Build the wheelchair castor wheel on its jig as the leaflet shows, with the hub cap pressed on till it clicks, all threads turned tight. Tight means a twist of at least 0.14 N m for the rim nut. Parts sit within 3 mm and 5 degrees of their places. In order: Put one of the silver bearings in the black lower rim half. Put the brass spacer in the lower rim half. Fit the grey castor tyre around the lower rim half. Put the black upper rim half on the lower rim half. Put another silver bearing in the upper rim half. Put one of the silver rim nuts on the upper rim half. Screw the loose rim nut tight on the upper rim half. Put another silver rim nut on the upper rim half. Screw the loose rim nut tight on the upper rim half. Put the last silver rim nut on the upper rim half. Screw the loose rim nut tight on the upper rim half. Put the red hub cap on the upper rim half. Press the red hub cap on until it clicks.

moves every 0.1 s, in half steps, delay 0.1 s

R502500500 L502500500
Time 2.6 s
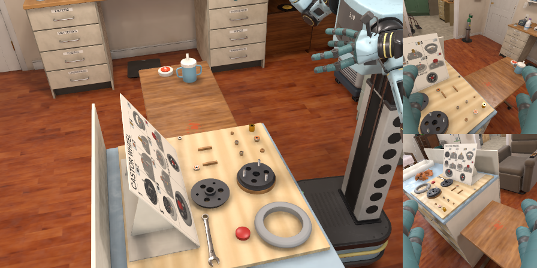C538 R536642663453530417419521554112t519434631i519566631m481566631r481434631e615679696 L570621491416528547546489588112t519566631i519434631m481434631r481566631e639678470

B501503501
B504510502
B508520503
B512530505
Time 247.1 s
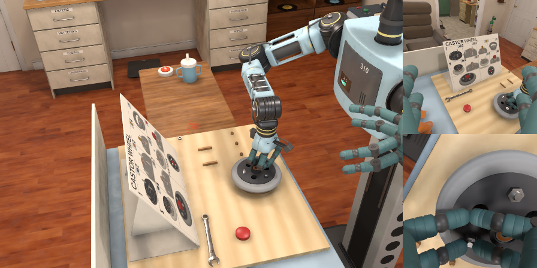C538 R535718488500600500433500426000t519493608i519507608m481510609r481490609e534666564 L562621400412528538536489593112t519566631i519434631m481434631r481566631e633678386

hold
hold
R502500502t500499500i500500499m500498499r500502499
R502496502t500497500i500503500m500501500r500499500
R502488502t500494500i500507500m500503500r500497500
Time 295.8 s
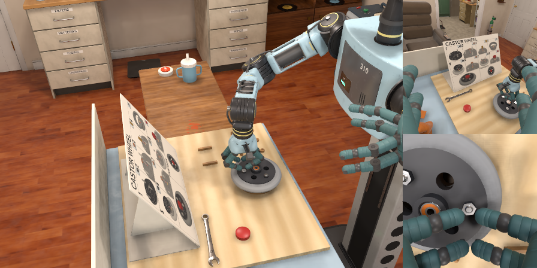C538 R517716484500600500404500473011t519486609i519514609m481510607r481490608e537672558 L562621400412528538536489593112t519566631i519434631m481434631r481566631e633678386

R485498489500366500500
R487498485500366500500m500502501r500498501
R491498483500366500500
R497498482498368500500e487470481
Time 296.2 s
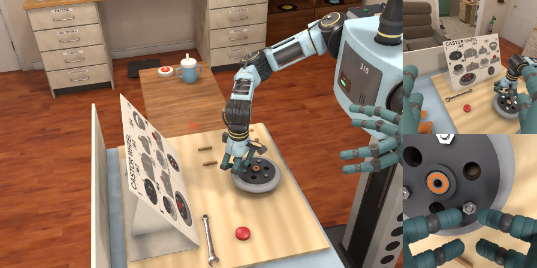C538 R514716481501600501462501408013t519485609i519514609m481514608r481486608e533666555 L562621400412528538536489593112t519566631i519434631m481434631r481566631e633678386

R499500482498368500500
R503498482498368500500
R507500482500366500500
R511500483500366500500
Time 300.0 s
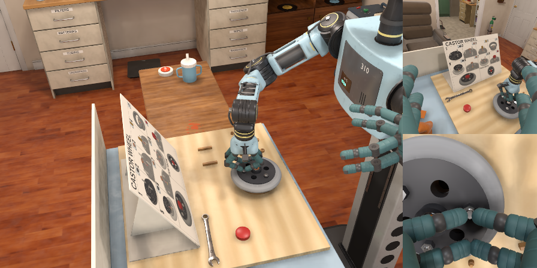C538 R519718484500600499401501510003t519490609i519510609m481506608r481495608e538674557 L562621400412528538536489593112t519566631i519434631m481434631r481566631e633678386

hold
hold
hold
R500500504t500504498i500494497m500497498r500503498
R500496504500492500500t500501499i500498499m500499499r500501499
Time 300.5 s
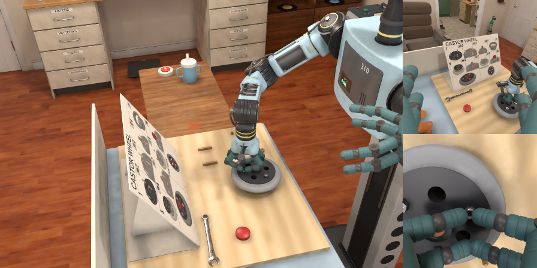C538 R519718484500600499403501523003t519490609i519510609m481506608r481495608e539676557 L562621400412528538536489593112t519566631i519434631m481434631r481566631e633678386

R494492504500456500500t500499500i500501500m500501500r500499500
R486486503500414500500t500497500i500504500m500503500r500497500
R482486501500384500500t500495500i500506500m500505500r500495500
R482492497500372500500t500496500i500504500m500506500r500493500
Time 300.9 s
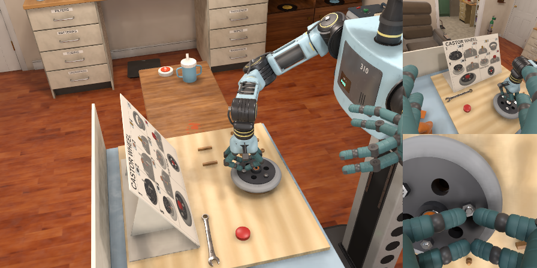C538 R517716484501600500402501482009t519487609i519513609m481509608r481492608e537672557 L562621400412528538536489593112t519566631i519434631m481434631r481566631e633678386

R483498491500368500500
R485498489500366500500m500503501r500496501
R487498485500366500500
R491498485498366502500e485468485
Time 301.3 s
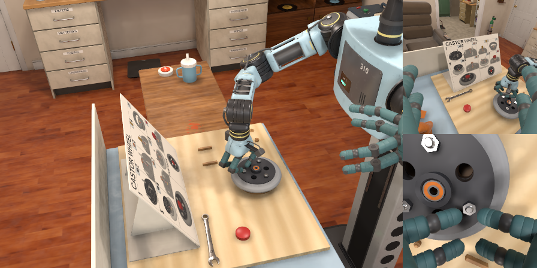C538 R514716482501600501444501417013t519485609i519515609m481514609r481486609e534667555 L562621400412528538536489593112t519566631i519434631m481434631r481566631e633678386

R497500482498368500500
R499498482498368500500
R503498480500368500500
R507498482500366500500
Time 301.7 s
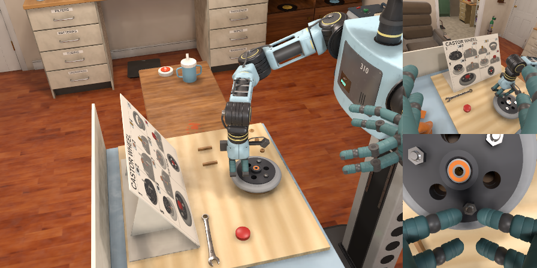C538 R513716479501600501520501402013t519485609i519515609m481514609r481486609e532663552 L562621400412528538536489593112t519566631i519434631m481434631r481566631e633678386

R511502483500366500500
R515504487498366500500
R519508489498368500500e495484492
R521508493498374502500
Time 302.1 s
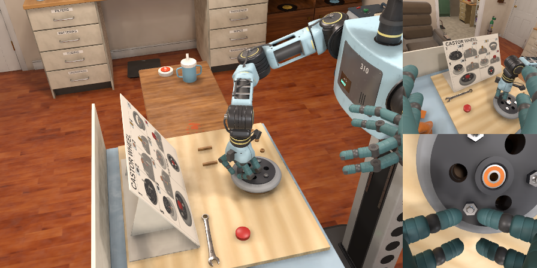C538 R515716476500600501578500438013t519485609i519515609m481514609r481486609e532661550 L562621400412528538536489593112t519566631i519434631m481434631r481566631e633678386

R514506497500412502500
R508502501500454500500
hold
R502500502
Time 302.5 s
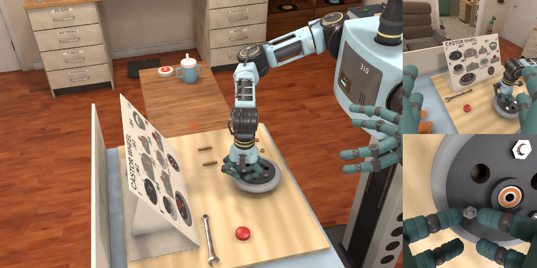C538 R517718475500600501598500482013t519485609i519515609m481514609r481486609e531659550 L562621400412528538536489593112t519566631i519434631m481434631r481566631e633678386

hold
hold
R502500502500502500500t500505500i500495500m500495500r500505500
R500500502500506500500
R500500502500508500500t500505500i500495500m500495500r500505500
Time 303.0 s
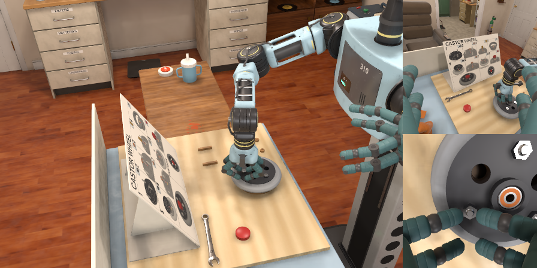C538 R517718475500600501598500482008t519488609i519512609m481512609r481488609e531659550 L562621400412528538536489593112t519566631i519434631m481434631r481566631e633678386

R500500502500510500500t500505500m500495500r500505500
R500500504500512500500t500500499i500501500m500495500r500505500
R498502504500520500500t500501499i500499499m500500499r500500499
R494502506500552502500t500502498i500496498m500499498r500501498
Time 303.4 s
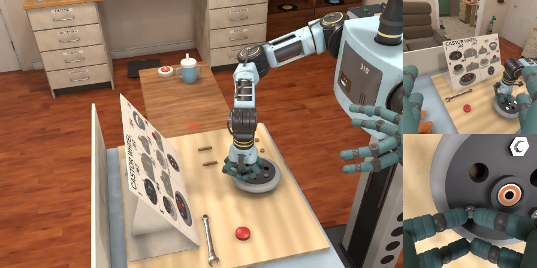C538 R517718475500600501597500476003t519491609i519510609m481507609r481493609e531659549 L562621400412528538536489593112t519566631i519434631m481434631r481566631e633678386

R489500509500588502500t500504497i500494496m500496496r500504496
R487500513498614500500t500505497i500493496m500495496r500505496
R487500517498626500500
R489500519500628500500e505514512
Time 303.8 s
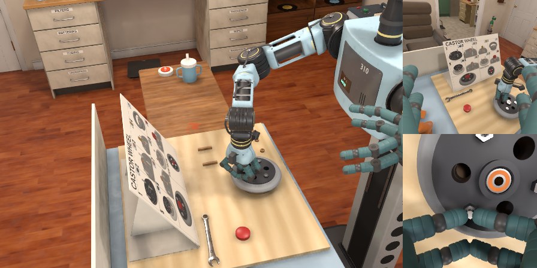C538 R515718476500600501565500424003t519491609i519510609m481506607r481494607e532662551 L562621400412528538536489593112t519566631i519434631m481434631r481566631e633678386

R492502522500630500500e505514514
R496502522500630500500e505514514
R500502522500628500500
R504502522500628500500
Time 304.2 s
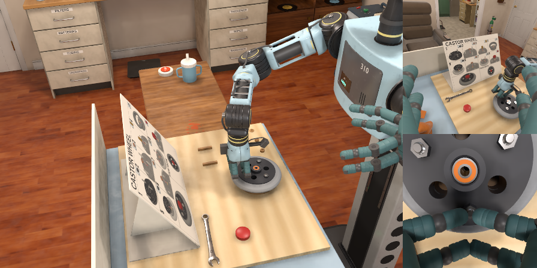C538 R513718479501600500503500400003t519491609i519510609m481506607r481494607e533663553 L562621400412528538536489593112t519566631i519434631m481434631r481566631e633678386

R507502521500628500500
R511502519502630500500
R513502517502630500500
R517502515500630500500
